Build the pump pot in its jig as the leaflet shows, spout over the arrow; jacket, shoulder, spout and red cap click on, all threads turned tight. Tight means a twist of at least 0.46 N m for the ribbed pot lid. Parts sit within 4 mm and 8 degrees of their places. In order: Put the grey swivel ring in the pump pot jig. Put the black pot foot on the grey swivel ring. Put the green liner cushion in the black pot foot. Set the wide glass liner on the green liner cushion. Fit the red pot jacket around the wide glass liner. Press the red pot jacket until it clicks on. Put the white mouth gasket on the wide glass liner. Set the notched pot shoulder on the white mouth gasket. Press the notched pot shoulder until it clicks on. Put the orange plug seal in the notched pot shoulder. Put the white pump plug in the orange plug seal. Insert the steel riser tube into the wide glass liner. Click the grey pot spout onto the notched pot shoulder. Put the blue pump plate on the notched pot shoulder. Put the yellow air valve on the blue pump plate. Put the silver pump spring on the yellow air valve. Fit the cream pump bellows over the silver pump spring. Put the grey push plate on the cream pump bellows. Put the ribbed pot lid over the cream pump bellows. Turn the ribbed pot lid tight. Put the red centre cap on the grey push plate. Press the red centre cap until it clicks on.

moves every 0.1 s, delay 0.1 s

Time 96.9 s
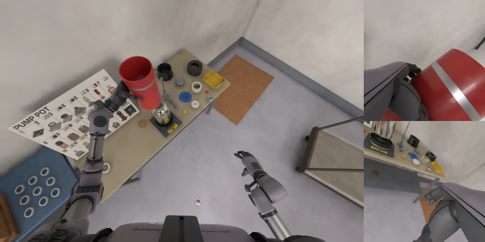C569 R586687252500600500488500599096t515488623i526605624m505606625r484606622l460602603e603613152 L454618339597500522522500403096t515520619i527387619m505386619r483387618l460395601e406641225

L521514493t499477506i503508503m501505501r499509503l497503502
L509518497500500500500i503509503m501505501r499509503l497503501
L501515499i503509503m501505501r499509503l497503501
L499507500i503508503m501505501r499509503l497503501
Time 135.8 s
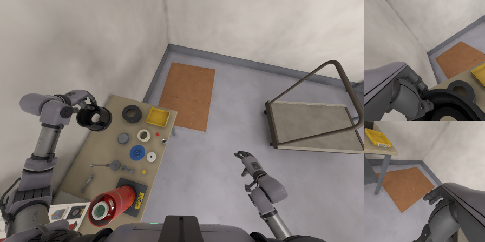C569 R581687251500600500486500599096t515488623i526605624m505606625r484606622l460602603e600613151 L378641323499600501488500401006t516467624i521446625m505446625r488457556l472460551e372615220

L515476505499504499500
L507488502
Lt504463482m500515492
hold
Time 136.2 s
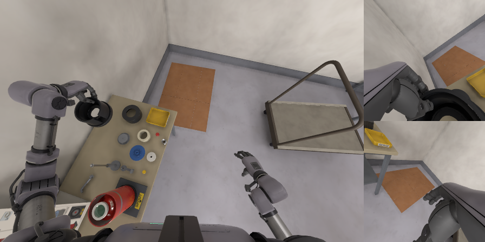C569 R581687251500600500486500599096t515488623i526605624m505606625r484606622l460602603e600613151 L385630325500600500482500402006t516467624i521446625m505446625r488457556l472460551e374616227

hold
B499500501
B495496506
L500499500 B489488515
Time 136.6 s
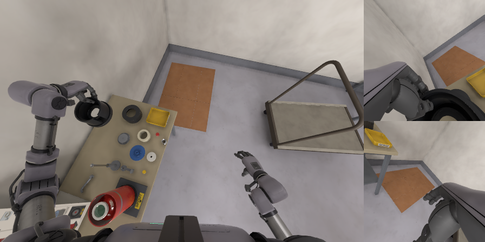C569 R581687251500600500485500599096t515488623i526605624m505606625r484606622l460602603e600613151 L385631325500600500482500402006t516467624i521446625m505446625r488457556l472460551e374616227

B481479527
B474471538
B468464547
B463458555
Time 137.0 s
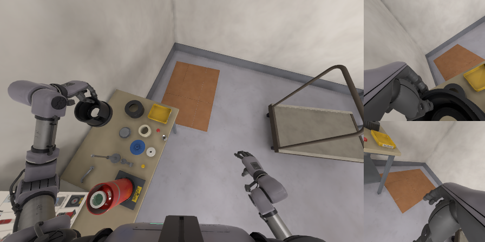C569 R588688258500600500485500599096t515488623i526605624m505606625r484606622l460602603e607615158 L391632331500600500483500402006t516467624i521446625m505446625r488457556l472460551e381618233

B459453560
B457451563
B456449566
L501500500499500501500 B457449565
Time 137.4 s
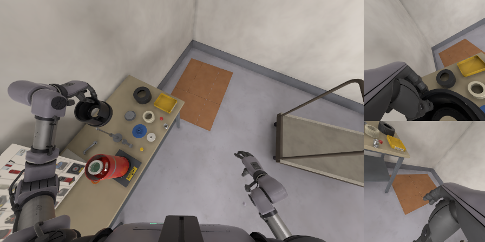C570 R587689254500600500484500599096t515488623i526605624m505606625r484606622l460602603e608615154 L389632324500600500484500401006t516467624i521446625m505446625r488457556l472460551e381618226

B458451562
B462456557
B466462550
Lt503463482 B472469541
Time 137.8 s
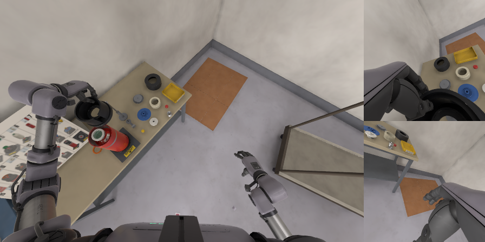C569 R583687249500600500486500599096t515488623i526605624m505606625r484606622l460602603e601614150 L386631323500600500482500402006t516467624i521446625m505446625r488457556l472460551e376617226

L499499501 B478476532
B486484521
B493493510
hold
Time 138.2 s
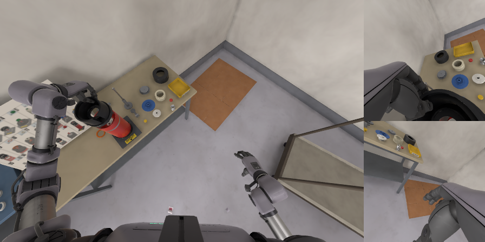C570 R585690248500600500486500599096t515488623i526605624m505606625r484606622l460602603e603617149 L389634323500600500482500402006t515467624i521446625m505446625r488457556l472460551e378620226

hold
hold
hold
hold
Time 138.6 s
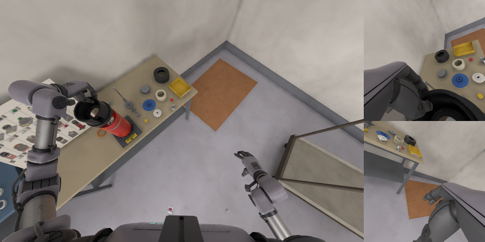C570 R585690249500600500486500599096t515488623i526605624m505606625r484606622l460602603e603617149 L389634324499600500481500402006t515467624i521446625m505446625r488457556l472460551e378620227

hold
L503504504500501500500
L505510508
L504517507
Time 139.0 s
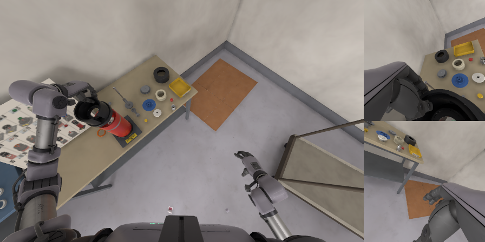C570 R584690249500600500486500599096t515488623i526605624m505606625r484606622l460602603e603617149 L389635325499600500481500402006t515467624i521446625m505446625r488457556l472460551e379621228

L501519503
L500513499
L500504499
hold
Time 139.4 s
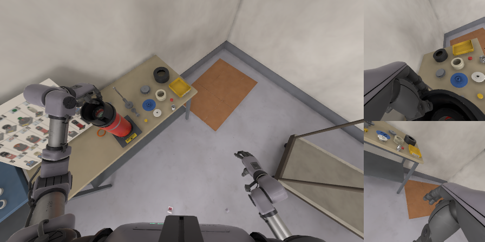C570 R583688253500600500487500599096t515488623i526605624m505606625r484606622l460602603e601615153 L389640332500600500479500402006t515467624i521446625m505446625r488457556l472460551e382624234

hold
hold
L500500501498502501500
L500501501496503502500
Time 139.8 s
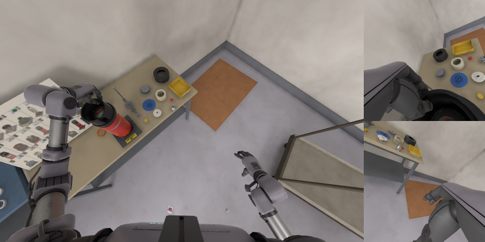C570 R583688253500600500487500599096t515488623i526605624m505606625r484606622l460602603e601615153 L389640332499600500479500402006t515467624i521446625m505446625r488457556l472460551e382624234

L500502502495503502500
L501503501494503502500
L501504501495503502500
L500506501496503501500
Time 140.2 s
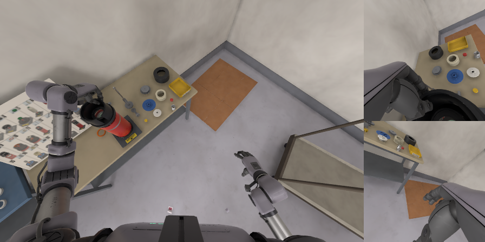C570 R583688253500600500487500599096t515488623i526605624m505606625r484606622l460602603e601615153 L390641333496600493475492404006t515467624i521446625m505446625r488457556l472460551e386625239

L500512500
L500517500
L500513500499500501500t505463481
hold
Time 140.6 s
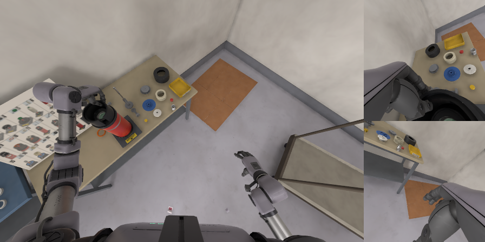C570 R585690249500600500486500599096t515488623i526605624m505606625r484606622l460602603e603617149 L390649327496599490473489404006t515467624i521446625m505446625r488457556l472460551e390629235

hold
hold
hold
L500502500
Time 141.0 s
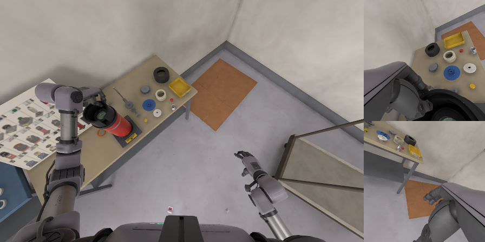C570 R585690249500600500486500599096t515488623i526605624m505606625r484606622l460602603e603617149 L390649327495599490473489404006t515467624i521446625m505446625r488457556l472460551e391630235

L500504500
L500505500500499500500
L500505500
L500505500
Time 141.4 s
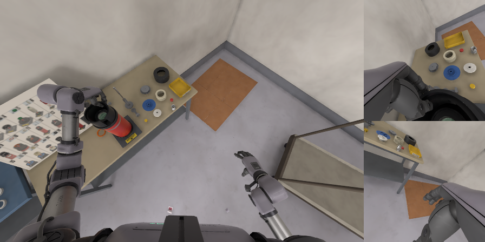C570 R583688253500600500487500599096t515488623i526605624m505606625r484606622l460602603e601615153 L389649333495599490473489404006t515467624i521446625m505446625r488457556l472460551e390628240

L500505500
hold
L500499500
L500499499
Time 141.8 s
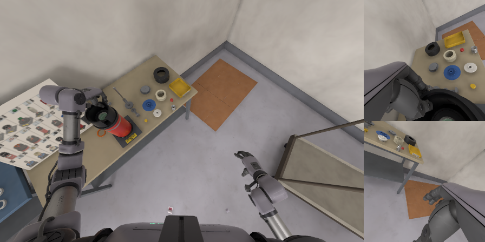C570 R585690249500600500486500599096t515488623i526605624m505606625r484606622l460602603e603617149 L390652327495599490474489404006t515467624i521446625m505446625r488457556l472460551e392631234

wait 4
L500500500500500500500t503471488i499515494m500512495
Lt501490497i500505498m500504498
Lt500501500i500499500m500500499
Lm500499500
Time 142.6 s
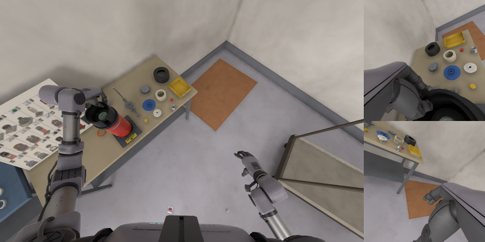C570 R585690249500600500486500599096t515488623i526605624m505606625r484606622l460602603e603617149 L390652327495599491474490404007t515468624i521446625m505445625r488457556l472460551e392631234

Li500499500m500499500
Lt500500499i500499500m500499500
Lt500502499i500497500m500497500
Lt500504500i501491500m500491500r500501503l500501502
L500500500t500505500i501490500m500491500r500502506l501502505
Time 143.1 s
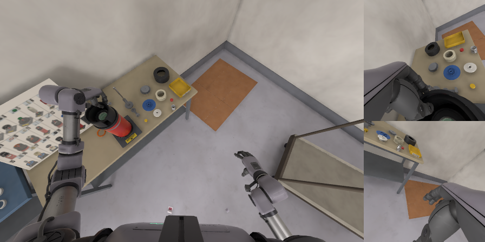C570 R585690249500600500486500599096t515488623i526605624m505606625r484606622l460602603e603617149 L390652327495599490474489404012t515471624i521444625m505443625r488457556l472460551e392631234

Lt500502500i501493500r500502508l501502506
Lt500499500l500501505
Lt500497500r500501504l500500504
L500499500
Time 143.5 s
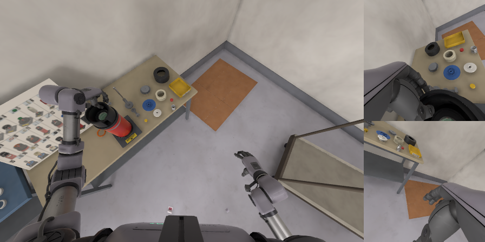C570 R585690249500600500486500599096t515488623i526605624m505606625r484606622l460602603e603617149 L390652327495599490474489404025t515474624i522435625m505435625r489460563l473462557e392631234

L500494500r500500502
L500488500
L500481500
L500476500
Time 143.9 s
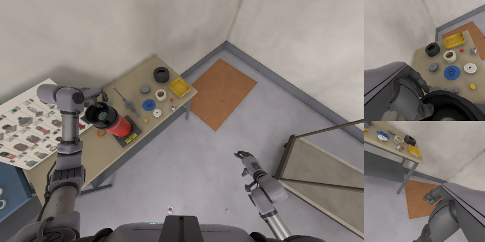C570 R583688253500600500487500599096t515488623i526605624m505606625r484606622l460602603e601615153 L389648333495599490474489404022t515472624i522435625m505434625r489460566l473462559e390628240

L500478500
L500483500
L500491500
hold
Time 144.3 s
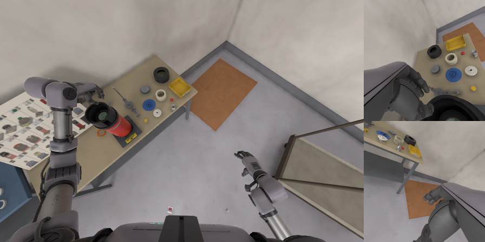C570 R585690249500600500486500599096t515488623i526605624m505606625r484606622l460602603e603617149 L390641327495599490474489404022t515472624i522435625m505434625r489460566l473462559e389627237

hold
hold
Lt499507502i501489501m500496501r500500501
Lt499529502i503466498m500477501r500498515l500501507
Lt500550493i505447487m500453493r498473542l499493530
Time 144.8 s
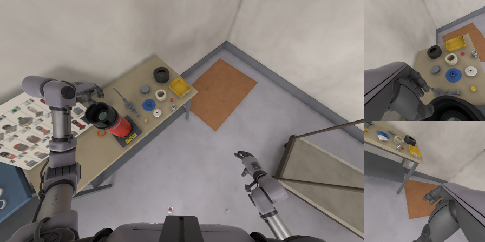C570 R585690249500600500486500599096t515488623i526605624m505606625r484606622l460602603e603617149 L390640327495599490474489404030t515476625i523429626m505432625r489460567l473462559e389627237

Lt501553484i506447479m500442482r495429543l492458545
Lt501540480i504466482m500459483r493413520l483416519
Li502483489r494438498l484423497
Lm500490493r497469488
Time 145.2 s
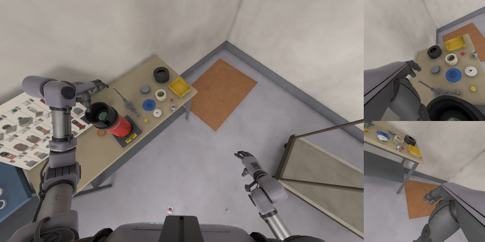C570 R585690249500600500486500599096t515488623i526605624m505606625r484606622l460602603e603617149 L390640327495599490474489404096t515533611i529371607m505374611r483386612l461402604e389627237

Li500498498r499488493l497488488
L499500498l499496495
L498500493500497499500l499496495
L496501485501494499500l499497496
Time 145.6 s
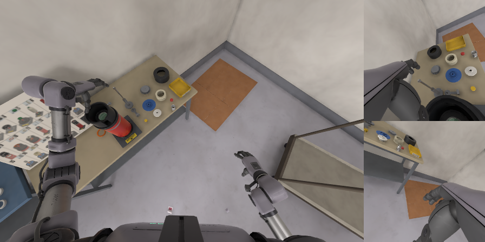C570 R585690249500600500486500599096t515488623i526605624m505606625r484606622l460602603e603617149 L390640326496599490475489404096t515537607i529368604m505367606r481367602l456378585e388627237

L494502476501490499500
L493503468501488499500
L493506468501488499500
L494509473501490499500
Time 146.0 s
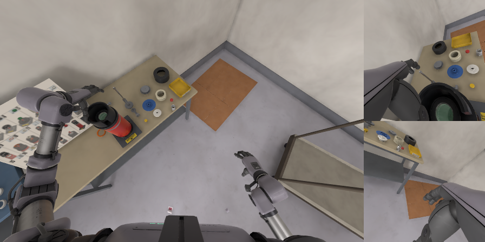C570 R583688253500600500487500599096t515488623i526605624m505606625r484606622l460602603e601615153 L387639321498600491489491401096t515538607i529368604m505367605r481367602l455375582e375618228

L497513484501493498500
L500515495
L501510500
hold
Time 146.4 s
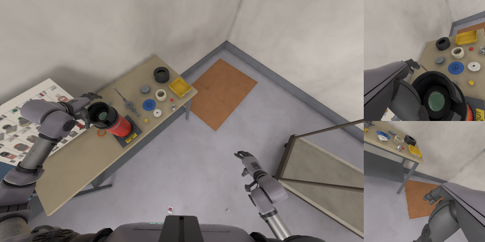C570 R585690249500600500486500599096t515488623i526605624m505606625r484606622l460602603e603617149 L387647310500600492498492400096t515538607i529368604m505367605r481367602l455375582e367609210

L499500500
hold
L500501500
L500508500
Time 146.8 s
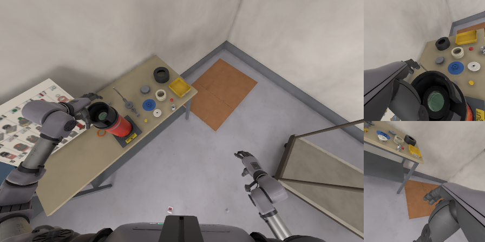C570 R585690249500600500486500599096t515488623i526605624m505606625r484606622l460602603e603617149 L387647310500600492497492400096t515538607i529368604m505367605r481367602l455375582e368610210

L499516501
L500520501500501501500
L500519501
L500515500499500500500
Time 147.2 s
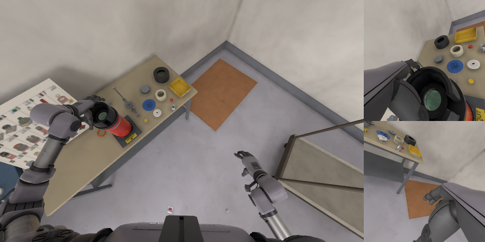C570 R583688253500600500487500599096t515488623i526605624m505606625r484606622l460602603e601615153 L386651316500600492496492400096t515538607i529368604m505367605r481367602l455375582e370615216

L500512499
L501509498499500500500
L502511497
L502513497499500499500
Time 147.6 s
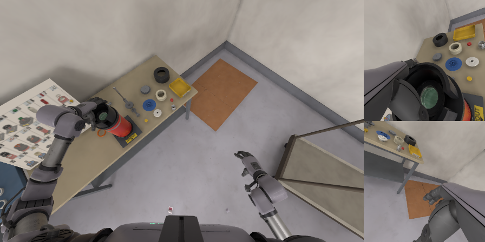C570 R584690249500600500486500599096t515488623i526605624m505606625r484606622l460602603e603617149 L387657310500600490497490401096t515538607i529368604m505367605r481367602l455375582e375621210

L502515496
L503517495500499499500
L503519494500499499500t500500499i500502502
L503517495
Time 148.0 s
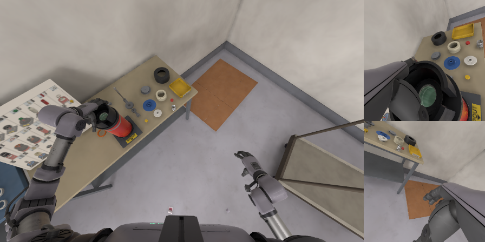C570 R584691249500600500486500599096t515488623i526605624m505606625r484606622l460602603e603617149 L387658309501599488497488401096t515538607i529364601m505367605r481367602l455375582e376623210

L503517495501500499500i499505506
Li499506506
Li499508507
Li499509508
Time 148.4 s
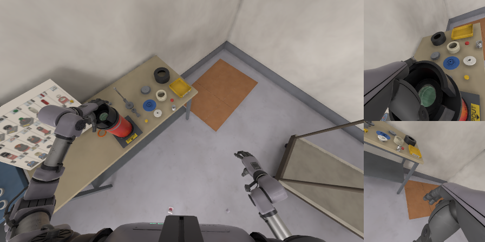C570 R584691249500600500486500599096t515488623i526605624m505606625r484606622l460602603e603617149 L387658309501599488496488401096t515538606i530363600m505367605r481367602l455375582e376622210

Li499510508
L503516496i499510509
L502512497502499500500t500499500i499511509
L501507498503499501500i499511509
L500503500i499511509
L500498501503500501500
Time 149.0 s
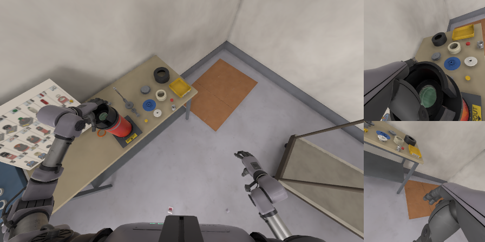C570 R584690249500600500486500599096t515488623i526605624m505606625r484606622l460602603e603617149 L387658309501599489497489401096t515538606i529367603m505367605r481367602l455375582e375622210

L500492502
L499486502i499509507
L499475502t501499500i499507504
L500467500501500501500i500502501
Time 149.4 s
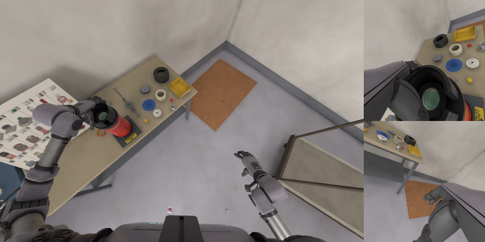C570 R583688253500600500487500599096t515488623i526605624m505606625r484606622l460602603e601615153 L386651316500600491496491400096t515536607i528375611m505367605r481367602l455375582e372617216

L500469500t500502499i501495496
L500478500i501492494
L500487500
L500496500i500496497
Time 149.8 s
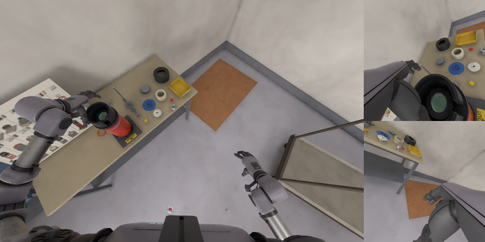C570 R585690249500600500486500599096t515488623i526605624m505606625r484606622l460602603e603617149 L387642310499600492497492400096t516538607i529371607m505367605r481367602l455375582e366607211

hold
Li500499499
hold
Lt500498501i500503503m500501501r500502501
Lt499491507i499509510m500507507r502524511l502507508
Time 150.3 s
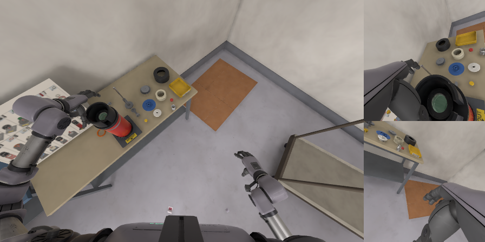C570 R585690249500600500486500599096t515488623i526605624m505606625r484606622l460602603e603617149 L387641310499600492497492400096t516537607i529368605m505367605r481367602l455375582e366606211

Lt499482513i498517515m500515513r506568505l509541523
Lt500478514i497523516m500518515r507586475l516577508
Lm500520513r505566455l516577473
Lt500491504m500514508r502529464l509547456
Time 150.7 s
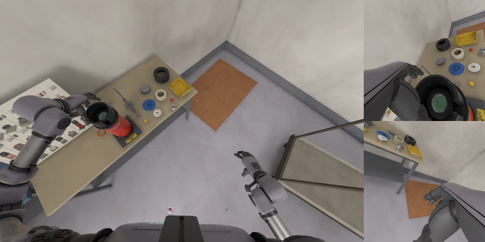C570 R585690249500600500486500599096t515488623i526605624m505606625r484606622l460602603e603617149 L387641310499600492497492400096t515518621i527387621m505382620r488446596l468434602e366606211

Lr500506482
Lr500501494l500501489
L498500501t500498501i499506502m500503501r500500495l500500497
L490500505500499500500t500495501i499509501m500506500r500500498
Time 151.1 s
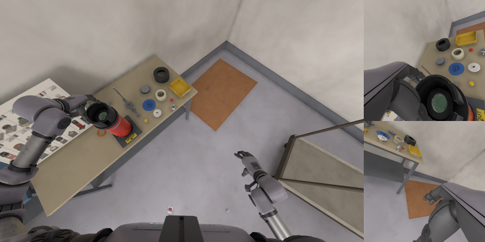C570 R585690249500600500486500599096t515488623i526605624m505606625r484606622l460602603e603617149 L387641310499600492497492400096t515513623i526394624m505393625r489460568l473463561e366606211

L479500510501498500500t500492501i499512501m500509500
L467500516501497500500t500490501i499511500m500510500
L458501519501496500500t500489501i499510500m500511500
L458507518501496500500t500489500i499511500m500511500
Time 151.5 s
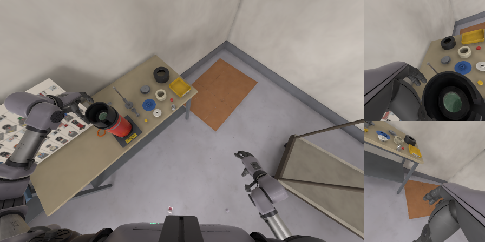C570 R583688253500600500487500599096t515488623i526605624m505606625r484606622l460602603e601615153 L375639321500600493499493400082t515503624i525408625m505403625r489460566l473463560e365604220

L462515512501496500500t500489500i499511500m500511500
L469525505502496501500t500489500i499511500m500511500
L476533498502496501500t500489500i499511500m500511500
L482542491501496501500t500489500i499511500m500511500
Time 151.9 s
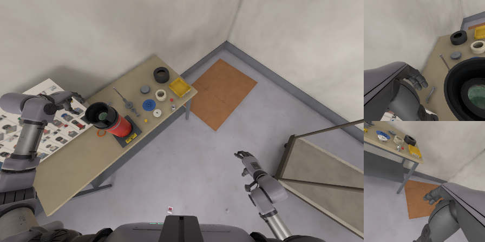C570 R584690249500600500486500599096t515488623i526605624m505606625r484606622l460602603e603617149 L361649319500600495506495400055t515490625i523422626m505417625r489460566l473463560e369611218

L486547487501496500500t500490500i499511500m500511500
L488550485502496500500t500490500i499506500m500511500
L488551484502496501500t500490500i500504500m500505500
L489550484501496501500t500496500i500502500m500505500
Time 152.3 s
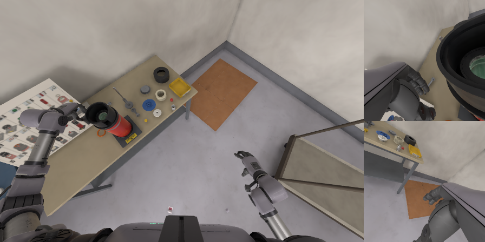C570 R585690249500600500486500599096t515488623i526605624m505606625r484606622l460602603e603617149 L355669314501600496511496401031t515478625i522433626m505431626r489460566l473463560e371616212

L489549485501496500500t500496500
L488548486502496500500t500497499i500503499m500503499r500500499l500500499
L488550485501496500500t500491498i500505499m500505499r500499498l500500498
L489550484501496501500t500499500i500499500m500501500r500499500l500500499
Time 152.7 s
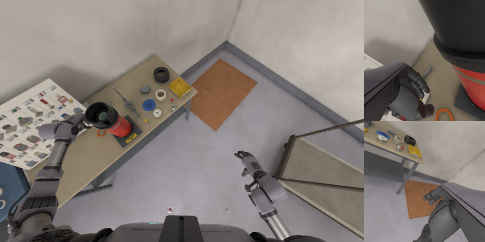C570 R584690249500600500486500599096t515488623i526605624m505606625r484606622l460602603e603617149 L350690308501600498517498401022t515472624i522436625m505434625r489460566l473463559e377624209

L489549485502496501500i500498500r500500501l500500501
L489549487501497500500l500500501
L491547489501497500500i500499500m500499500
L495538494
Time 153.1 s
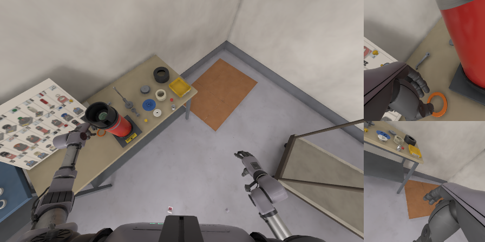C570 R583688253500600500487500599096t515488623i526605624m505606625r484606622l460602603e601615153 L344709308501600499521499402021t515471624i522435625m505435625r489460566l473463560e383630217

L498528497
L499514500
L500504501
hold
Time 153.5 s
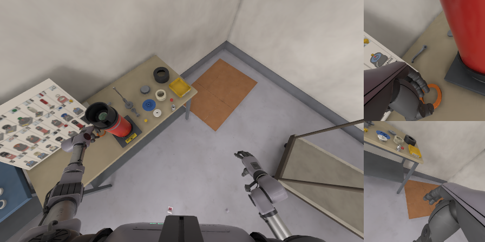C570 R585690249500600500486500599096t515488623i526605624m505606625r484606622l460602603e603617149 L344721300501600500523500403022t515472624i522434625m505435625r489460566l473463560e390635218

hold
hold
hold
L499509500
L499518500500500501500
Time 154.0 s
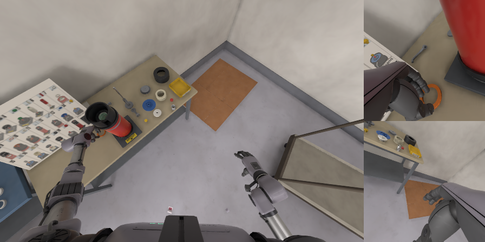C570 R585690249500600500486500599096t515488623i526605624m505606625r484606622l460602603e603617149 L344721300500600500523500403022t515472624i522434625m505435625r489460566l473463560e391635218

L500521501
L500518501
L499510500
hold
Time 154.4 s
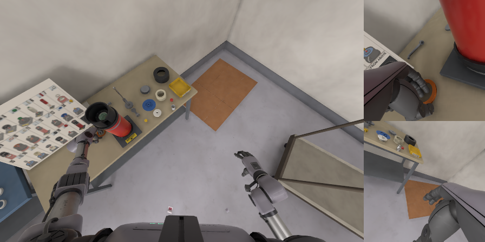C570 R583688253500600500487500599096t515488623i526605624m505606625r484606622l460602603e601615153 L343727307500600500523500403022t515472624i522434625m505435625r489460566l473463560e392633233

hold
L500500500t500498500i500501500m500502500
Lt500494500i500504500m500505500
hold
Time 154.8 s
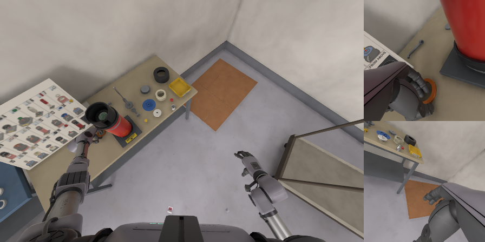C570 R583688253500600500487500599096t515488623i526605624m505606625r484606622l460602603e601615153 L343728307500600500522500403021t515471625i522435625m505436625r489460566l473463560e393633234

Lt500495500i500504500m500505500
Lt500495500i500504500m500505500
Lt500495500i500504500m500505500
Lt500495500i500505500m500505500
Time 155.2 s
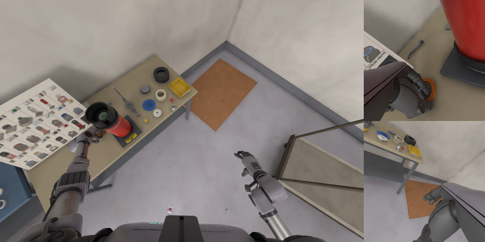C570 R585690249500600500486500599096t515488623i526605624m505606625r484606622l460602603e603617149 L344730301500600500523500403008t515464625i522440625m505442625r489460566l473463560e394635229

Li500505500m500505500
Lt500498500i500501500m500501500
Lt500492497i500502499m500502498r500500499l500500499
Lt501491497m500502498r500500497l500500498
Lt501490497i500505499m500505498l500500497
